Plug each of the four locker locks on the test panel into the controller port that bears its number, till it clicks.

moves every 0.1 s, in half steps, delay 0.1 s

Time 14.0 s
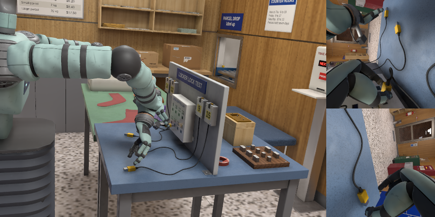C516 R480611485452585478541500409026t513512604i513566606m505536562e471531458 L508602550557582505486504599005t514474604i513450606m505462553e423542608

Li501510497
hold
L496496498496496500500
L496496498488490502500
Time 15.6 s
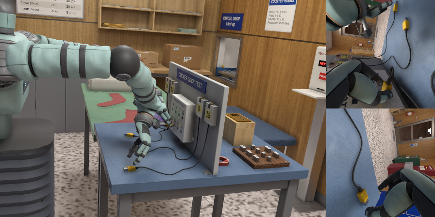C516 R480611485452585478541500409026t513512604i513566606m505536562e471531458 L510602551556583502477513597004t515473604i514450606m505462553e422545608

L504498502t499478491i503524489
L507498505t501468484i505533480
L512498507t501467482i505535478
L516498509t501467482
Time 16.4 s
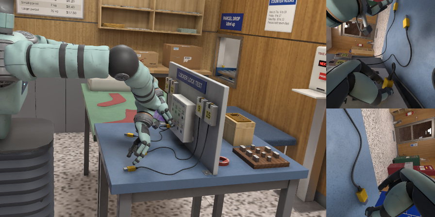C516 R480611484452585478541500409026t513512604i513566606m505536562e471531458 L512602552556583502478513597002t520471603i514450606m505462553e423548607

hold
L515498511
hold
hold
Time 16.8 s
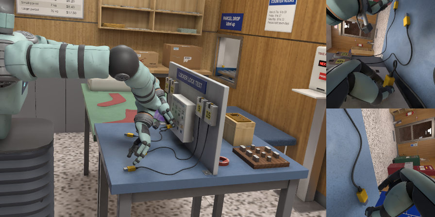C516 R480611484452585478541500409026t513512604i513566606m505536562e471531458 L513602552556583501478513597001t523470603i514450606m505462553e423549606

hold
L507498505502492501500e509476495
L504498502506486502500e512456492
L500496500507486503500
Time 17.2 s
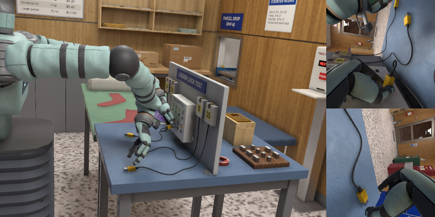C516 R480611484452585478541500409026t513512604i513566606m505536562e471531458 L513602552555584504475512596000t524469602i513450606m505462553e424547606

L494494500505488504500
L493496501503492503500
L493498501502494501500
L494496500502496501500t494473487i507533480
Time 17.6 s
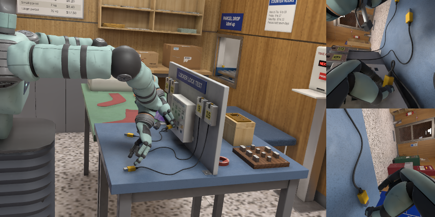C516 R481611485452585478541500409026t513512604i513566606m505536562e471531458 L513602552552585511468508594000t523469602i513450606m505462553e426537604

Lt494474487i507532481
Lt493481492i505526487m500499499
Lt492487496i504519492
hold
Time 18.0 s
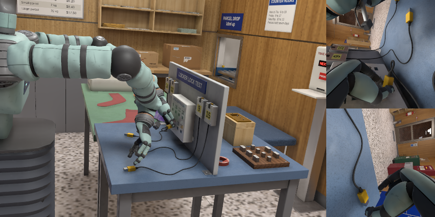C516 R480611485452585478541500409026t513512604i513566606m505536562e471531458 L513602552552585512467507594001t523470603i513450606m505462552e426535603

hold
L496496498
L495498496t494480492i504522490m500501501
Lt495481493i504520492
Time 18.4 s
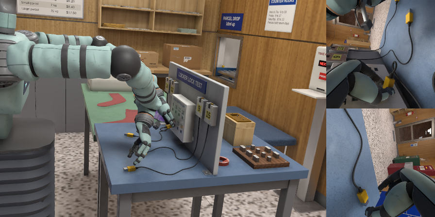C516 R480611485452585478541500409026t513512604i513566606m505536562e471531458 L512602552552585512467507594004t521472604i513451606m505461552e426535603

Lt495483494i503518493
Lt496483494
Lt496484494
L496496498501502503500t496486495i503516494
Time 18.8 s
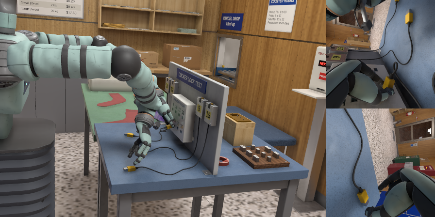C516 R480611485452585478541500409026t513512604i513566606m505536562e471531458 L512602551552585512467507594003t520472604i513450606m505462553e426535603

L494496498502506505500t496488496i503515495
L492496499505510509500t496489496i502513495
L490496498505510509500t496490497i502513496
L491498496503508508500t497490497i502512496
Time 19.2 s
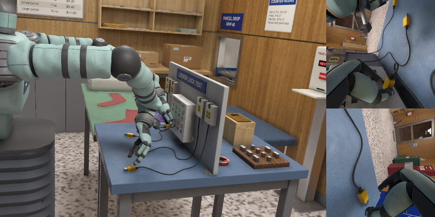C516 R480611485452585478541500409026t513512604i513566606m505536562e471531458 L511602551548587512471503596004t520472604i513450606m505462553e426537603

L494496498504506506500
L496496498503504503500t498490497i502511496
hold
L496496498t498490497
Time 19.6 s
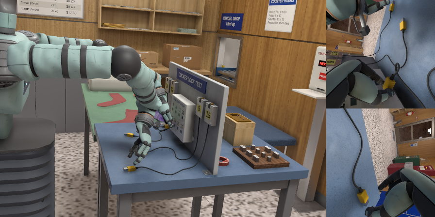C516 R480611485452585478541500409026t513512604i513566606m505536562e471531458 L511602551545589512475500597004t519473604i513450606m505462553e427539603

Lt498491497i501510497
hold
hold
hold
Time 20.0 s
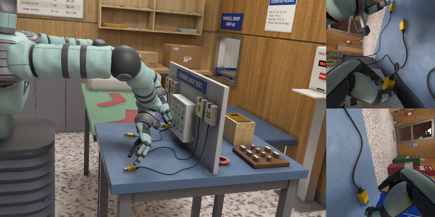C516 R480611485452585478541500409026t513512604i513566606m505536562e471531458 L511602551545589511475500597004t519472604i513449606m505462553e427539603

hold
L497496501
hold
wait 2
L500496500498506504500
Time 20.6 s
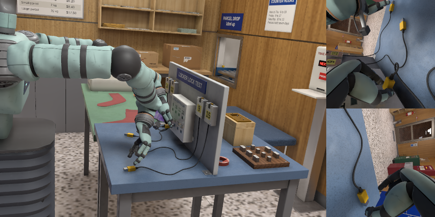C516 R480611485452585478541500409026t513512604i513566606m505536562e471531458 L511602551545589511475500597004t519472604i513449606m505462553e426539603

L502496501496510505500
L502496501497508503500
L503496503
L506496502
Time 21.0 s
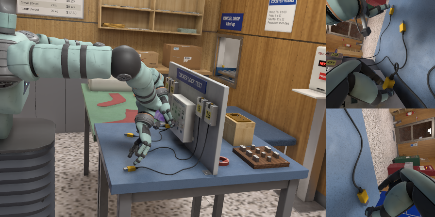C516 R480611485452585478541500409026t513512604i513566606m505536562e471531458 L511602551543590507480501598004t519472604i513449606m505462553e427542602

L506496500
L504496502
L506496502t498491498i502511497
L506496502t499489497i502513496
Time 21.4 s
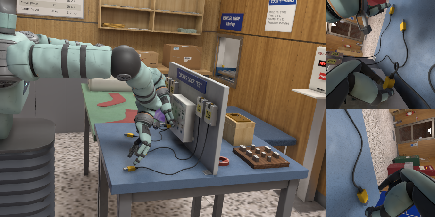C516 R480611485452585478541500409026t513512604i513566606m505536562e471531458 L513601552543590507481501598004t520472604i513449606m505462553e427543601

Lt499487496i502515495
Lt499486495i503517494
Lt498485494i503519492
Lt498484493i504521491
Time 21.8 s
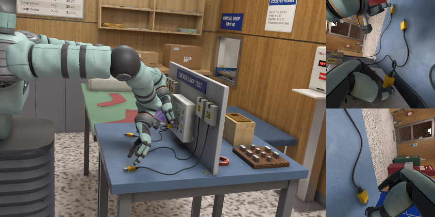C516 R480611484452585478541500409026t513512604i513566606m505536562e471531458 L513601552543590507481501598002t522470603i513449606m505462553e427544600

hold
Lt497485494i504521492
Lt496486495
L497496503
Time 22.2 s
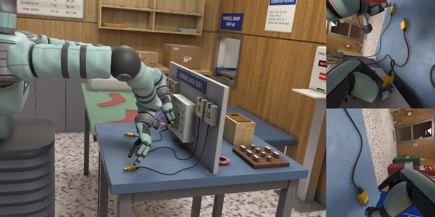C516 R480611484452585478541500409026t513512604i513566606m505536562e471531458 L514601552543590507481501598001t523469603i513449606m505462553e428544600

L488496502500498500500
L480492501500496500500
L467482497501492498500
L454472496501486498500t496486495i503519493e485438526
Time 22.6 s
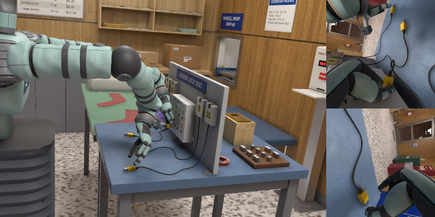C516 R481611485452585478541500409026t513512604i513566606m505536562e471531458 L512601552543590508479501598001t523470603i513450606m505462553e427542602

L445460501500476500500t497484494i504520492e484402517
L443454507502466501500e486368492
L449460509501464503500e489374469
L458470509498466504500e485432489
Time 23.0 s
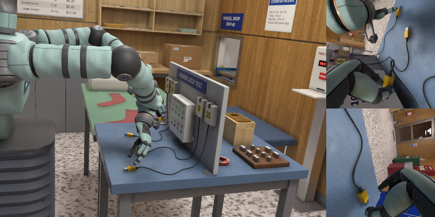C516 R480611485452585478541500409026t513512604i513566606m505536562e471531458 L501594553542589516462501593001t523470603i513450606m505462553e423519605

L462476508499466502500
L460476514500458500500
L456476519500446500500
L456476519500440500500
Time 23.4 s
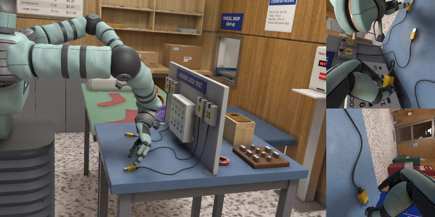C516 R480611485452585478541500409026t513512604i513566606m505536562e471531458 L492588556535590527438501578001t523470603i513450606m505462553e418512609

L456482519500438500500
L456490517502436501500e508478480
L458494517502436501500e516474466
L462500519502436501500
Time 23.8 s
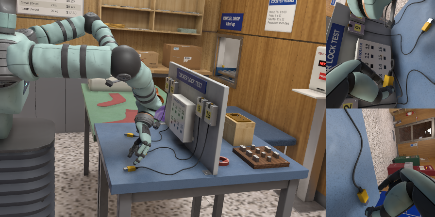C516 R480611485452585478541500409026t513512604i513566606m505536562e471531458 L482585561520590540409502542001t523470603i513450606m505462553e417510609

L463504522501436503500
L463508522501436503500
L464512520501436503500
L466516521501436503500
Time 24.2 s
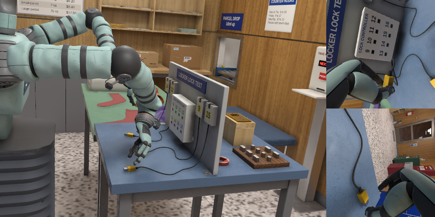C516 R480611485452585478541500409026t513512604i513566606m505536562e471531458 L474586566499590544400501495001t523470603i513450606m505462553e420505601

L468520521501436503500
L469526522501436503500
L471530523501436503500
L473536524501436503500
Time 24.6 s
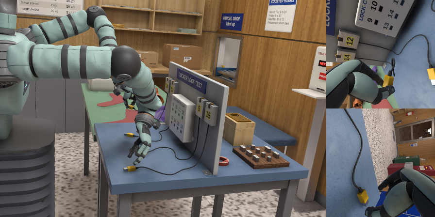C516 R480611485452585478541500409026t513512604i513566606m505536562e471531458 L466591571478589539414500449001t523470603i513450606m505462553e425504591

L474540522502438501500
L475542520500440500500
L477542519500444500500
L480544518499452502500t495486495i503518493
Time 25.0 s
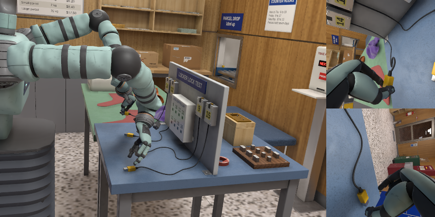C516 R480611485452585478541500409026t513512604i513566606m505536562e471531458 L461600575462589524447500415001t523470603i513450606m505462553e429508585

L482544517499458502500t496484494i504520492
L487542512500466500500
L490540509501472498500
L493534506500480500500
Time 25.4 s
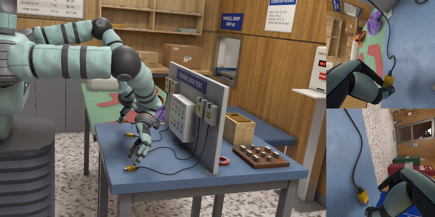C516 R480611485452585478541500409026t513512604i513566606m505536562e471531458 L457610578455589510478500402001t523470603i513450606m505462553e432516583

L494528504500486500500
L497520503500492500500t495487495i503516494
L497512501500496500500t494493498i502511496
L498504499t494494499i502510497
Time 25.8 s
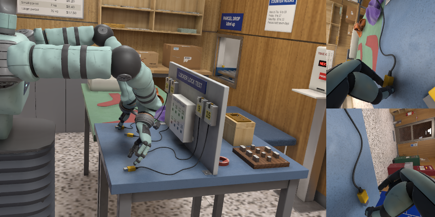C516 R480611485452585478541500409026t513512604i513566606m505536562e471531458 L456618579454589504490500400001t523470603i513450606m505462553e434522583

Lt494494498
Lt496491497i502513496
Lt498489496i502514495
Lt498493498i501510497
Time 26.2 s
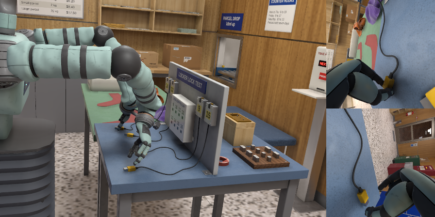C516 R480611485452585478541500409026t513512604i513566606m505536562e471531458 L456618579454589504491500400004t519472604i513449606m505462553e434523583

Lt499497499i501504499
Lt500501500i500499500
Lt500501500i500499500
Lt500502500i500499500
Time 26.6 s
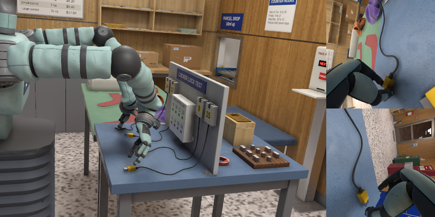C516 R480611485452585478541500409026t513512604i513566606m505536562e471531458 L456618579454589504491500400005t519472604i513448607m505462553e434523583

Lt500503500i500498500
Lt500505500i500497499
Lt497512501i500490499m500501504
Lt495520500i500486499
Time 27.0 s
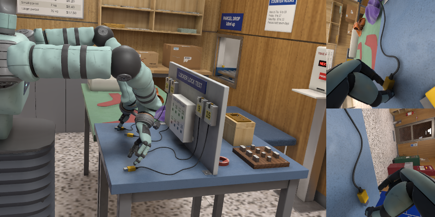C516 R480611485452585478541500409026t513512604i513566606m505536562e471531458 L456618579454589504491500400008t519475604i513446606m505462553e434523583

Lt493520500i500489500m500501507
Lt496509500m500500506
Lt498499500i500499500m500500505
Lt500495500
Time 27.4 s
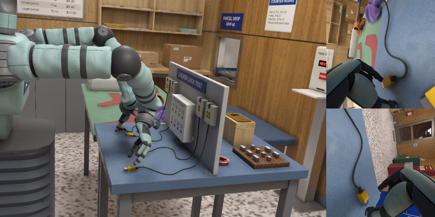C516 R480611485452585478541500409026t513512604i513566606m505536562e471531458 L456618579454589504491500400033t513494604i513433606m505464559e434523583

L498494499500498500500t500495500
L502492501499494502500m500500501
L506488502500490504500
L510484502501484507500
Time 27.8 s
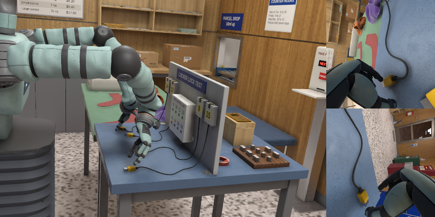C516 R480611485452585478541500409026t513512604i513566606m505536562e471531458 L457618579453588503493500400028t513489604i513433606m505464562e434523583

L512482503499482508500
L510482502499484508500
L506484502500488506500
L504490502500492504500
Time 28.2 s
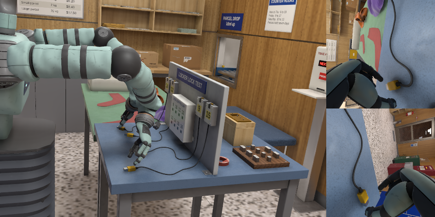C516 R480611485452585478541500409026t513512604i513566606m505536562e471531458 L459615580448585497505499400027t513488604i513433606m505464562e435524581

hold
L497496501
hold
hold
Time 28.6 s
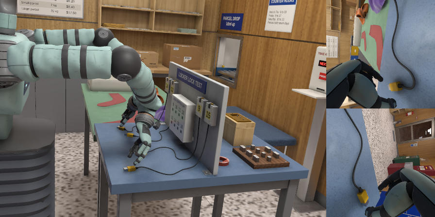C516 R480611485452585478541500409026t513512604i513566606m505536562e471531458 L460613580446584495509500400027t513488604i513433606m505464562e435525580

L498484499501508498500
L501470498501518498500
L502460496500532500500
L500458494500548500500
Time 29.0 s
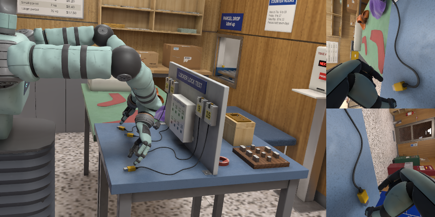C516 R480611485452585478541500409026t513512604i513566606m505536562e471531458 L460610580447585500499500400027t513488604i513433606m505464562e434521581

L503472493501556498500
L503494493503556499500e495496513
Re500508500 L502514494500548500500e498512514
L499526497500536500500e503520510
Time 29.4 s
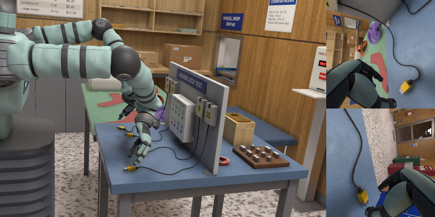C516 R480611484452585478541500409026t513512604i513566606m505536562e471531458 L461606579452585523459501409027t513488604i513433606m505464562e433515582

L498526499500524500500
L499516497500512500500
L498508499501504498500
hold
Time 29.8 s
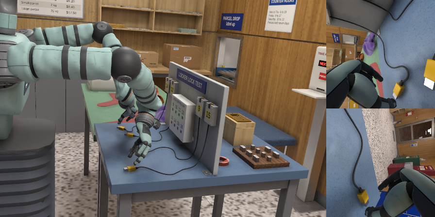C516 R481611485452585478541500409026t513512604i513566606m505536562e471532457 L462611579456585530445501417027t513488604i513433606m505464562e433518584

hold
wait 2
L498496499
L498502499t500496500i500505500
L498514499499500502500
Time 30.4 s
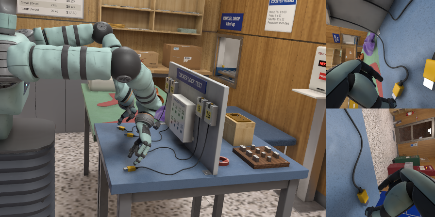C516 R480611485452585478541500409026t513512604i513566606m505536562e471532457 L462611579456585530445501417027t513488604i513433606m505464562e433519584

L498524499t500496500i500506500
L498526499t500496500i500506500
L498522499498502499500t500496500i500507500
L498514499t500496500i500507500
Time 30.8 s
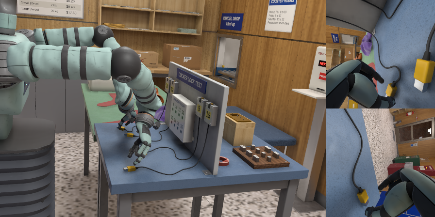C516 R480611485452585478541500409026t513512604i513566606m505536562e471532457 L462616579456585530445500416020t513484604i513439606m505464562e434523583

L498504499500500500500t499496500i500507500
Lt499496500i500507500
L498498499t500496500i501507500
Lt500495500i501507500
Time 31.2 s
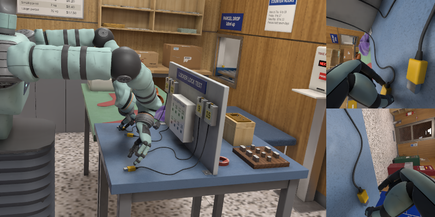C516 R480611485452585478541500409026t513512604i513566606m505536562e471532457 L462619579456585529445500417012t513480604i513447606m505464562e434525583

Lt500495500i501507499
Lt500499500i500504499
Lt501492498i502510496m500500499
Lt502485495i503516493m500500497
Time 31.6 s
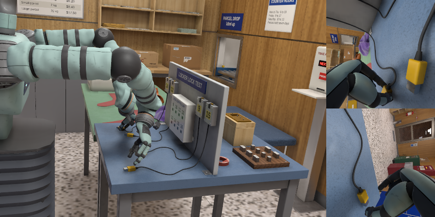C516 R480611485452585478541500409026t513512604i513566606m505536562e471532457 L462619579456585529445500417007t512477605i513452606m505464562e435525583

L497490501500502500500t502480493i503519491
L498478499500504500500m500500497
L500460496500512500500t502480493i501519491m500500497
L504440491500526500500i501519491
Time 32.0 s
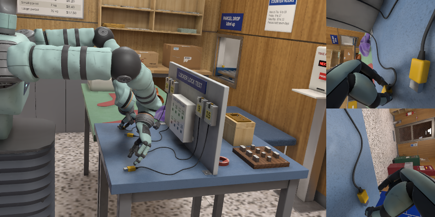C516 R480611485452585478541500409026t513512604i513566606m505536562e471532457 L462617579456585530443500418005t512476604i516454606m505463559e434523583

L511430485500538500500t505481494m500500497
L515426478500548500500
L519430475500556500500
L520436473500560500500m500500498
